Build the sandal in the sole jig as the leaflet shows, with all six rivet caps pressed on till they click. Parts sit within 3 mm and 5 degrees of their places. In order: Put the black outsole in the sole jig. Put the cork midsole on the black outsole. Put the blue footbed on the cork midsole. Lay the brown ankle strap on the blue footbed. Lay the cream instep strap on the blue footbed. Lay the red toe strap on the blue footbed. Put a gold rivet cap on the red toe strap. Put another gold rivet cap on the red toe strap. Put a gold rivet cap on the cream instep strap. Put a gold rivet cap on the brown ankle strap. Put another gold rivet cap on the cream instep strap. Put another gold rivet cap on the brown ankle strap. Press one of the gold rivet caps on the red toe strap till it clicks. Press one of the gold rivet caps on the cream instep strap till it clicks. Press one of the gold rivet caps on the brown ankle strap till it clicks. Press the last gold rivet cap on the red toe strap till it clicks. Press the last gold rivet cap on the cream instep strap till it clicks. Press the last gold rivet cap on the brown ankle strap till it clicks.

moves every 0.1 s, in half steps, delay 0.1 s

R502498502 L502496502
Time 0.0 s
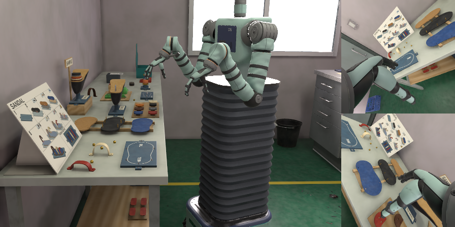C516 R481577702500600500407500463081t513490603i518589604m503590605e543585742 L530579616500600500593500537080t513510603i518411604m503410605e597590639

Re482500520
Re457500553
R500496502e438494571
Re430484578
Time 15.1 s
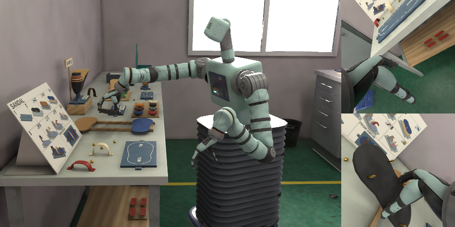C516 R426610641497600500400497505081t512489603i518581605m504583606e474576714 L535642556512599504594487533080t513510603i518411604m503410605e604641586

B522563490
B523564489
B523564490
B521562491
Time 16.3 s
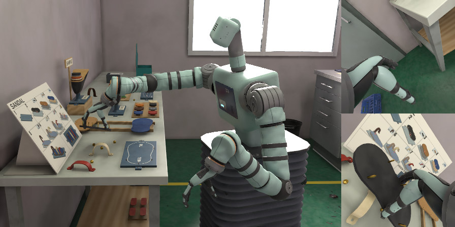C516 R422610585497600500401497512080t512489603i518581605m504583606e476576652 L525642493512599503596487526080t513510603i518411604m503410605e596641516

hold
hold
hold
hold
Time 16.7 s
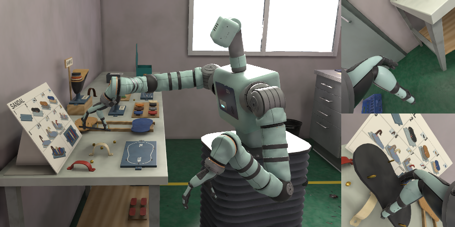C516 R422610585497600500401497512080t512489603i518581605m504583606e476576651 L525642493512599503596487526080t513510603i518411604m503410605e595641514

hold
hold
hold
hold
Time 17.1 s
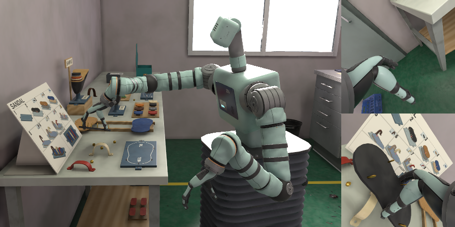C516 R422610584497600500401497512080t512489603i518581605m504583606e476576651 L525642493512599503596487526080t513510603i518411604m503410605e595641514

R524500501500498500500
R550506499502496500500
R576512498502492502500
R596516496502490500500
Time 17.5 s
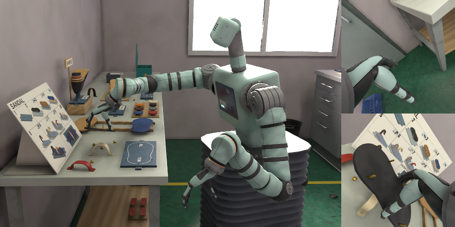C516 R434613584496600501400496508080t512489603i518581605m504583606e476578654 L525642493512599503596487526080t513510603i518411604m503410605e595641514

R604518496502490500500
R606520496504490500500
R608522496504490500500
R604522494504490498500
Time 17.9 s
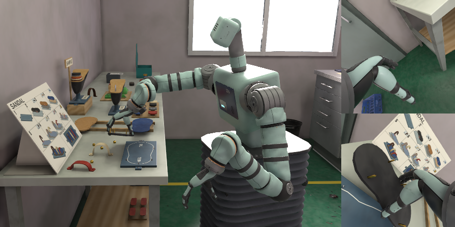C516 R454617582495600502400495501080t512489603i518581605m504583606e476579656 L525642493512599503596487526080t513510603i518411604m503410605e595641514

R586528496504492498500
R562536499502494500500t501511503m500497500
R538538499
R518536500
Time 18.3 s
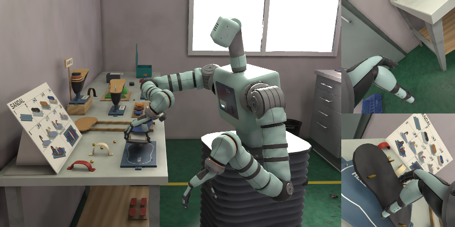C516 R468625581494600503400494496080t513489603i518581605m504583606e477582654 L525642493512599503596487526080t513510603i518411604m503410605e595641514

R506520502
hold
R502496502
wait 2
R500496502506498498500
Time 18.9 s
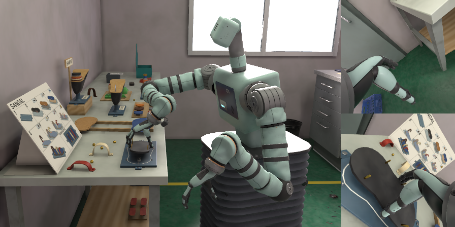C516 R469629581495600504400495496080t513489603i518581605m504583606e477584654 L525642493512599503596487526080t513510603i518411604m503410605e595641514

R500494500510498498500
R498494500514500498500
R498496500518500496500
R498494500516500496500
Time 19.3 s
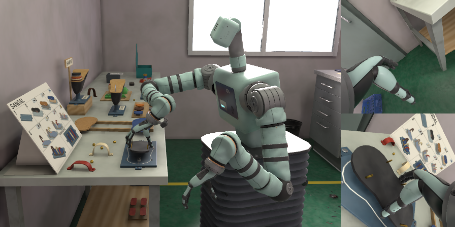C516 R468628582497599513400497495080t513489603i518581605m504583606e476581649 L525642493512599503596487526080t513510603i518411604m503410605e595641514

R500494500510500498500
R500494502
hold
hold
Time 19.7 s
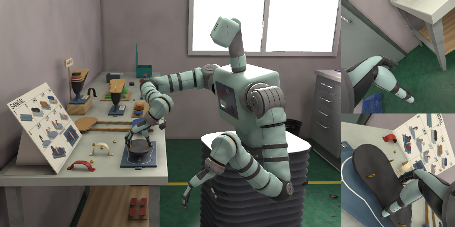C516 R468628581498598519400499495080t513489603i518581605m504583606e476580648 L525642493512599503596487526080t513510603i518411604m503410605e595641514

hold
hold
R500496500506500500500
R500496500510500500500
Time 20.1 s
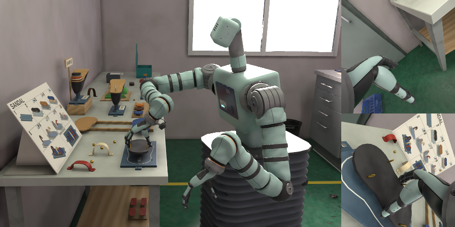C516 R468628582498598520400499495080t513489603i518581605m504583606e476579647 L525642493512599503596487526080t513510603i518411604m503410605e595641514

R500496500510500498500
R502496500510498498500
R502496502t499510503m500498500
hold
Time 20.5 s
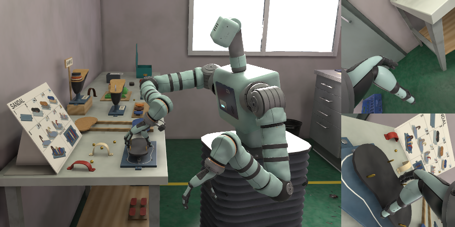C516 R468628581499596527400501494080t513489603i518581605m504583606e476577644 L525642493512599503596487526080t513510603i518411604m503410605e595641514

hold
hold
hold
R502498502506500500500
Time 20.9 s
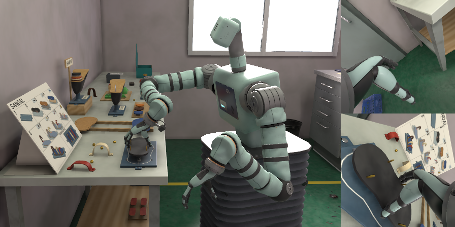C516 R468628582499596527400501494080t513489603i518581605m504583606e476577644 L525642493512599503596487526080t513510603i518411604m503410605e595641514

R502502502510502500500
R502506500508502500500e502490484
R504510500504500500500e502492488
R502510502
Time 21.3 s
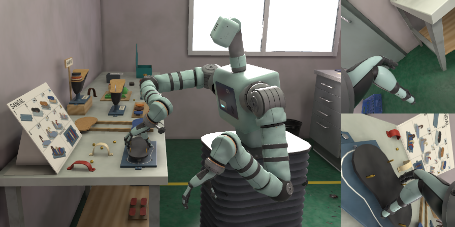C516 R468630581500595533400501495080t513489603i518581605m504583606e477575641 L525642493512599503596487526080t513510603i518411604m503410605e595641514

R502512504
R502506502
R502500502t499508502i500494501
Rt500503501i500498500m500499500
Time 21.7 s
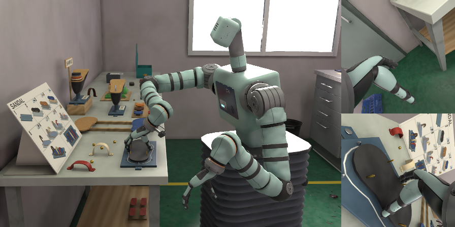C516 R468633582500594533400501495081t513489603i518581605m504583606e477577641 L525642493512599503596487526080t513510603i518411604m503410605e595641515

Rt500499500i500501500m500501500
Rt500499500i500501500m500502500
Rt500499499i500502500m500502500
Rt500498499i500502500m500503500
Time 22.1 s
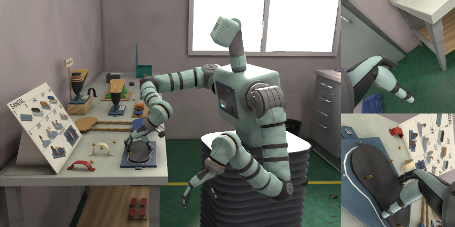C516 R468633582500595533400501495081t513487602i518584605m504585606e477576641 L525642493512599503596487526080t513510603i518411604m503410605e595641515

Rt500495497i500505500m500506499
Rt500491495i500515494m500512495
Rt500487492i499517491m500514492
Rt498491494m500512493
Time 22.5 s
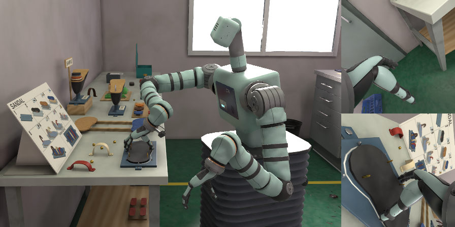C516 R468633582500595533400502495081t513481599i518594602m504594603e477577641 L525642493512599503596487526080t513510603i518411604m503410605e595641515

Rt499497498i500506496
Rt500501500
hold
hold
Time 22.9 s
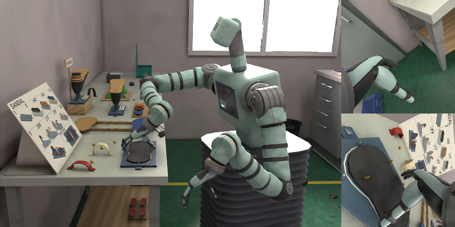C516 R468633582500595533400502495081t512475595i518603596m503603597e477577641 L525642493512599503596487526080t513510603i518411604m503410605e595641515

hold
hold
R500476502
R498456506
R484454522498500500500
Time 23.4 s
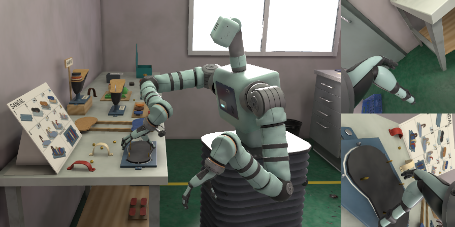C516 R467629582500595533400501495081t513476595i518603596m503603597e476573641 L525642493512599503596487526080t513510603i518411604m503410605e595641515

R467462541496500500500t500502502i500497502m500497502
R449476563494502500500t500502501i500496502m500498500e496512576
R438488575492502500500t500506503i500494503m500497501e500528592
R434492579492502502500t500501500i500498500m500499500e506528594
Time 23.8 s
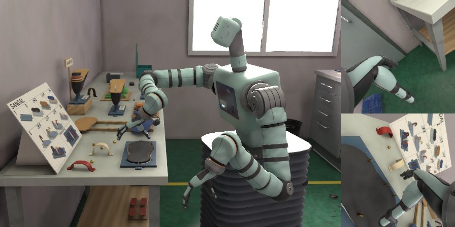C516 R459623592500596529400501496081t513477597i518600598m503601598e475574657 L525642493512599503596487526080t513510603i518411604m503410605e595641514

R436492579492502502500t500502501i500498501m500499501
R436492579492502502500t500504502i500497502m500498501
R436492579492500502500t500505502i500496502m500497501
R436492579492500502500t500498500i500502499m500500501
